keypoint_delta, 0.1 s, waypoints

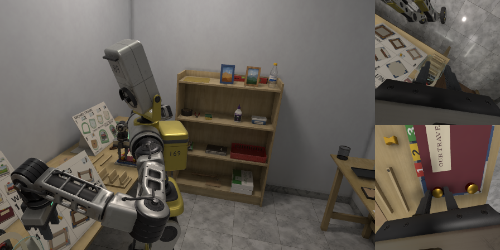R -374 798 1527, 0 100 0, 99 0 -10, 31. L -345 535 582, -2 97 26, 5 26 -96, 36. Base. Camera 846, 2 34 94, 100 -6 0

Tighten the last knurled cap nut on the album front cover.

R500500500502500476496500523 L500500500 B500500500
